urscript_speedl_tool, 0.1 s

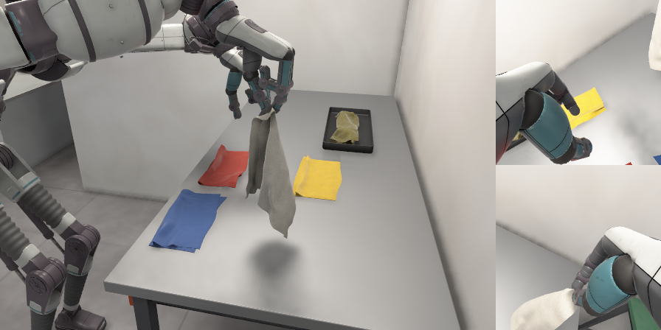R 44 238 748, 9 100 -3, 93 -9 -35, 0, tips 18 50 151, 25 66 153, 9 56 79. L 5 352 1029, 0 100 -1, -97 0 23, 27, tips 21 -25 153, 22 -91 155, 9 -54 92. Base. Camera 1435, 0 44 90, 100 0 0

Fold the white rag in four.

speedl(in_tool([0.080, 0.079, 0.000, -0.05, -0.02, 0.10]), a=5) # right
rq_move(255) # right
set_thumb([0.000, 0.000, 0.000]) # right
set_index([0.000, 0.000, 0.000]) # right
set_middle([0.000, 0.000, 0.000]) # right
speedl(in_tool([-0.024, -0.002, 0.010, 0.00, 0.00, 0.00]), a=5) # left
rq_move(198) # left
set_thumb([0.000, 0.000, 0.000]) # left
set_index([0.000, 0.000, 0.000]) # left
set_middle([0.000, 0.000, 0.000]) # left
set_base([0.000, 0.000, 0.00])
